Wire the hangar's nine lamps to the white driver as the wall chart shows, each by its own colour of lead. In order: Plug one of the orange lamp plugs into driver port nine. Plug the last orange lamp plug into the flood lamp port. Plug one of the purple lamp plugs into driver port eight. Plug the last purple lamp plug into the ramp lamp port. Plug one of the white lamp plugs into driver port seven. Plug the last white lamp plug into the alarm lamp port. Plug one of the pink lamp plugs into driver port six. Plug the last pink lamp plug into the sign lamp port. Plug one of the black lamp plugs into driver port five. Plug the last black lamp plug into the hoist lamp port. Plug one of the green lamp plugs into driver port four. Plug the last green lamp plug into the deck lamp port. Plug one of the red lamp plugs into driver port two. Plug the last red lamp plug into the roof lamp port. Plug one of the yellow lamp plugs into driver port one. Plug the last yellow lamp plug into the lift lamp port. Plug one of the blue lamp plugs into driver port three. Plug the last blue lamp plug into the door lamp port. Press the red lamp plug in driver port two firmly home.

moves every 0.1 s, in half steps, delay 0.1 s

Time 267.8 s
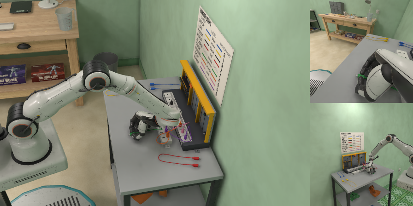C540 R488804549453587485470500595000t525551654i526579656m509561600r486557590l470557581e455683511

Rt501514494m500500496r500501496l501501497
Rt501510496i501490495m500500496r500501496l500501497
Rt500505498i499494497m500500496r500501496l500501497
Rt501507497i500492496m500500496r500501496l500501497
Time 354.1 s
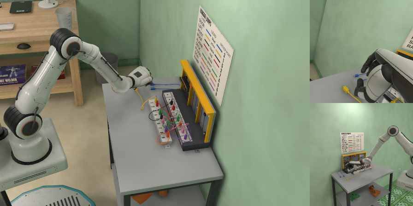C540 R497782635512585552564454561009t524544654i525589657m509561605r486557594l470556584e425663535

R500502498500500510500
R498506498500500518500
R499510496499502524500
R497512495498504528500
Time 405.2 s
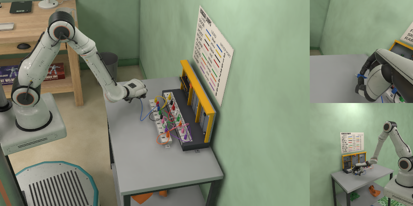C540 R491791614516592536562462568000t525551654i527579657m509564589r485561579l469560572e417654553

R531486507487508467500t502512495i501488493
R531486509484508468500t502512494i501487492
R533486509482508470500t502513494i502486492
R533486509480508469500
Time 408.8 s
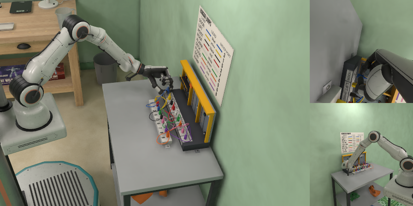C540 R538787619559548435574500567000t526551654i527579657m509564589r485561579l469560572e424676589

R497508495505500495500
R497508495505500495500t502511495i502488494
R499508496505500497500t502513494i502487493
Rt502515493i502485491
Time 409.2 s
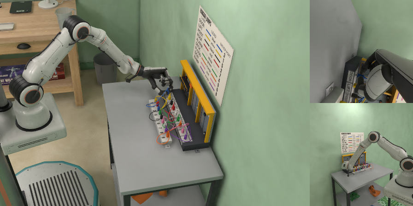C540 R538788619561548437574496567000t525551654i527579656m509564589r485561579l469560572e424677590

Rt503517492i503483490
Rt504519491i504481489
Rt504520490i504480488
R499506496
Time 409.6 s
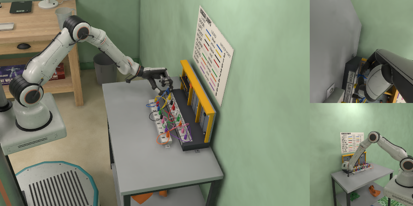C540 R538788619561548437574495567000t525551654i526579657m509564589r485561579l469560572e424677590

R499508494502500498500
R498510491503500496500
R496512491503500496500
R495516493503500496500
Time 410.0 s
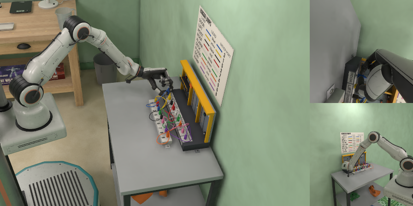C540 R538788619562548438573492567000t525552654i527579657m509564589r485561579l469560572e424677590

R496520491503502496500
R496520491503502496500
R496520491503500496500
R498516491
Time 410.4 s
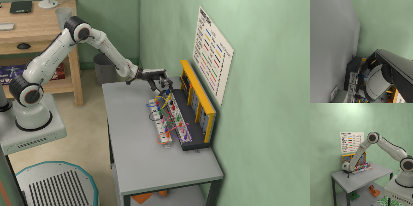C540 R537790619563548439573487567000t524552653i527579657m509564589r485561579l469560572e425678591

hold
R500512492497500504500
R499506494492500509500
R501502494489502512500t506519491
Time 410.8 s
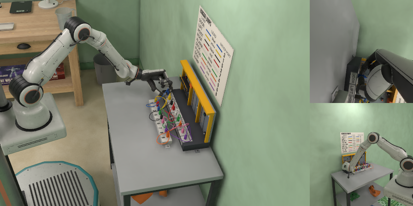C540 R537790619564548439573488567000t524552653i527579657m509564589r485561579l469560572e425678590

R501500496489502512500
R501500496
R501500496497498504500
hold
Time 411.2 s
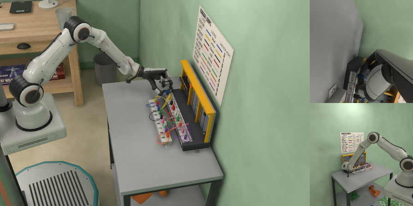C540 R538790619560548436574497567000t525552654i527579657m509564589r485561579l469560572e425678590

R499500496500500500500
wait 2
Rt502510496i501489494
R501502496t501500500i500499500
Rt500499500i500501500
Rt500498500i500502500
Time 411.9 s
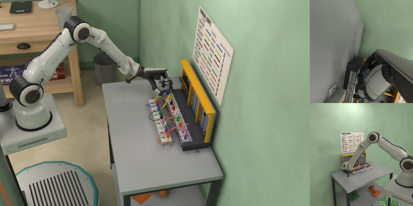C540 R538790619560548436574497567000t525550654i527579657m509564589r485561579l469560572e425678590

Rt500498500i500502500
Rt500498500i500502500
Rt500493500i499509500m500498506r500498505l501498504
Rt499495500i498508499m500499508
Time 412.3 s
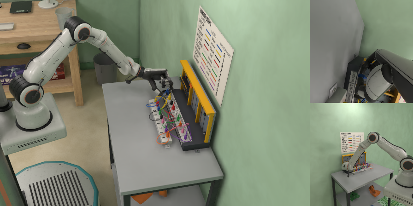C540 R538790619560548436574498567003t525548654i527582657m509564589r485561579l469560572e425678590

Ri498505500m500500508r500497509l501497508
Ri499501500m500500509r500499506l500499505
Rm500499507r500500505
Rm500500503r500500503l501500502
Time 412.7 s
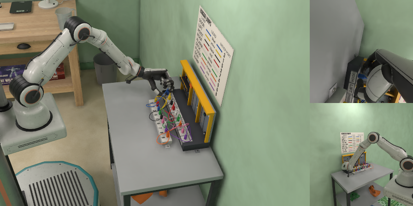C540 R538790619560548436574498567011t524543654i525589657m509563599r485558588l469556580e425678590

R488490508500498500500m500500503r500500503l501500502
R473476523500494500500r500500503l501500502
R456468542500490500500r500499502l500500502
R443468556500488500500r500499502
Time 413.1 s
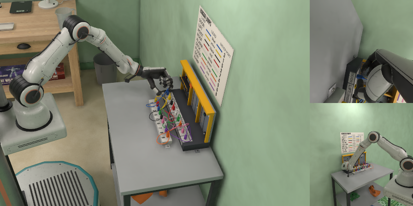C540 R535788622561548437572498569011t524543654i525590657m509562605r486558592l469556582e423676590

R432466543500488502500l501499502
R418464511497488505500
R410462479496490507500
R408460462496490509500
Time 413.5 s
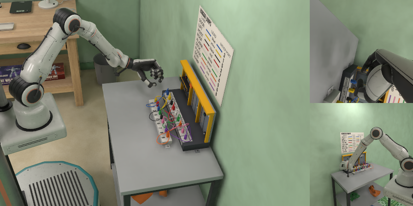C540 R518780630567549444564500577011t524543654i525590657m509562605r486557594l470555585e410663587

R409460456496492509500
R408462454496492509500
R420460444496496507500
R442458428
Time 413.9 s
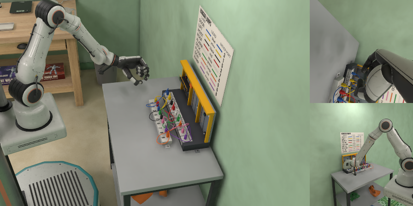C540 R498771622569551449557505582011t524543654i525590657m509562605r486557594l470555585e395650574

R471458416501508504500
R499460406504514503500
R519462402504520501500
R524464407504520499500
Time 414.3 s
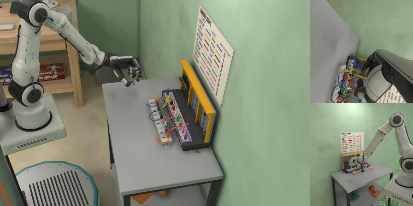C540 R493763604566553447561504579011t524543654i525590657m509562605r486557594l470555585e387644560

R522466413503520496500
R518468422503518496500
R514476435502514498500
R513478448500512498500
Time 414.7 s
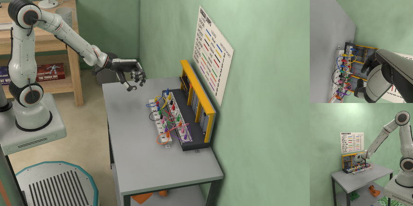C540 R497757588560554441570501572011t524543654i525590657m509562605r486557594l470555585e383642553

R509486465500508498500
R503494484500504498500
hold
hold
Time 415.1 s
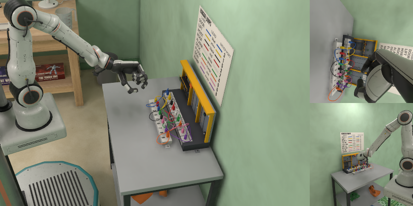C540 R498754580557555439574499568011t524543654i525590657m509562605r486557594l470555585e381641550

hold
hold
hold
R500500498
hold
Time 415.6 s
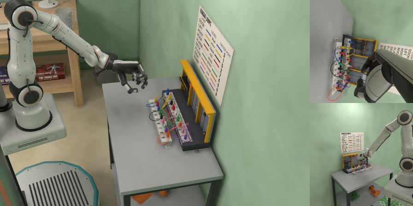C540 R498754580557554438574499567011t524543654i525590657m509562605r486557594l470555585e381641551

hold
R500498498
hold
R507508506500504500500
R520522521502508502500
R535538536503512505500
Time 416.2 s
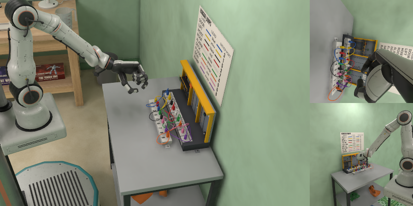C540 R499755580556554438575499567011t524543654i525590657m509562605r486557594l470555585e383642552

R545548546505516503500
R549552551506516501500
R549552551508516502500
R547550549508516500500
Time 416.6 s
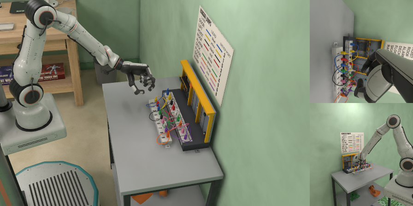C540 R508765589547558434582499557011t524543654i525590657m509562605r486557594l470555585e398648565

R542544544509516498500
R531536535507512497500
R527528528507508497500
R517516518505506497500
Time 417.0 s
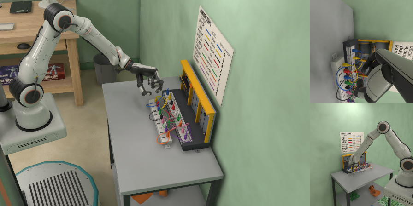C540 R517776600537562431589497545011t524543654i525590657m509562605r486557594l470555585e412660579

R507506508
hold
R499496496502498500500
hold
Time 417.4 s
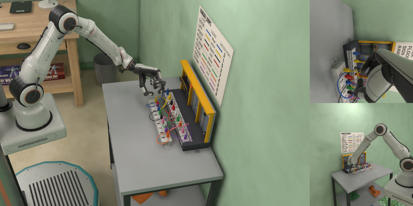C540 R519778602537563431590495544011t524543654i525590657m509562605r486557594l470555585e413661580

R500498498
R501508496
R504522489
R508534483
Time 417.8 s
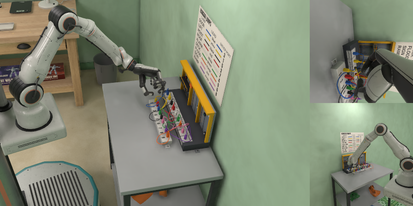C540 R519779601537563432590495544011t524543654i525590657m509562605r486557594l470555585e414662580

R508540481
R508540483
R505536485
R502528488
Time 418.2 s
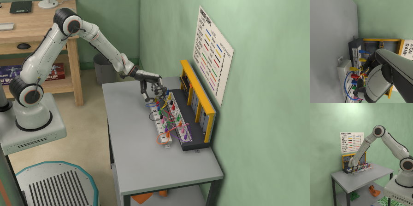C540 R522788598536563432590496544011t524543654i525590657m509562605r486557594l470555585e419666582

R502520492
R501512494
R501504496
hold
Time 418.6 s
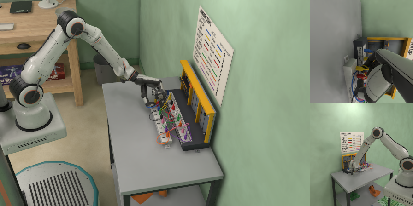C540 R522792596537563432590495544011t524543654i525590657m509562605r486557594l470555585e420668583

Ri499499500
hold
Rt500505501i500495500
R498500498
Rt500504500i501494499
R500500498t500503500i501494500
